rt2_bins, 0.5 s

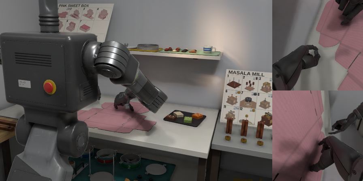R 619 3 13, 62 2 -78, -3 100 1, 60, tips 11 -5 124, 12 96 125, 6 44 73, -10 41 64, -21 39 58. L 613 228 48, 0 34 -94, -94 32 11, 0, tips 32 -78 94, 29 -110 121, 5 -40 64, -10 -37 59, -22 -38 54. Base. Camera -773 -611 536, 90 35 -26, 37 -93 2

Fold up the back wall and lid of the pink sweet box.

0 128 128 128 128 128 128 98 128 128 128 128 128 128 128 128 128 128 128 128 128 128 128 128 122 106 133 128 128 254 128 128 128 128 128 128 128 128 128 128 128 128 128 128 128 128 128 128
